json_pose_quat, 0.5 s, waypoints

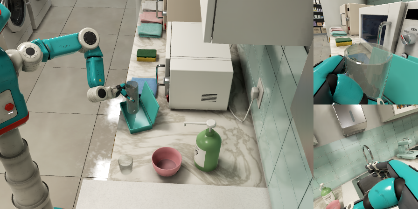R 337 -115 363, 15 97 -19, 98 -12 17, 63, tips 10 -8 81, 14 69 82, 3 70 83, -8 70 80, -19 69 68. L 204 461 89, 57 61 -54, 69 -72 -9, 54, tips 10 3 82, 10 -61 83, 0 -62 83, -9 -62 81, -21 -59 71. Camera 1079 -205 1004, -56 50 -66, 67 74 0
{"right": {"position": [0.337, -0.115, 0.363], "rotation": [0.372, -0.541, -0.550, -0.516], "gripper": 0.063, "thumb": [0.010, -0.008, 0.081], "index": [0.014, 0.069, 0.082], "middle": [0.003, 0.070, 0.083], "ring": [-0.008, 0.070, 0.080], "little": [-0.019, 0.069, 0.068]}, "left": {"position": [0.204, 0.461, 0.089], "rotation": [0.212, -0.823, -0.307, -0.428], "gripper": 0.054, "thumb": [0.010, 0.003, 0.082], "index": [0.010, -0.061, 0.083], "middle": [0.000, -0.062, 0.083], "ring": [-0.009, -0.062, 0.081], "little": [-0.021, -0.059, 0.071]}}

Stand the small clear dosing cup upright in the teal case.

{"right": {"position": [0.336, -0.116, 0.363], "rotation": [0.372, -0.541, -0.550, -0.517]}, "left": {"position": [0.177, 0.426, 0.135], "rotation": [0.182, -0.792, -0.397, -0.427], "gripper": 0.063, "thumb": [0.010, 0.008, 0.082], "index": [0.014, -0.069, 0.082], "middle": [0.002, -0.070, 0.082], "ring": [-0.008, -0.070, 0.080], "little": [-0.019, -0.069, 0.067]}}
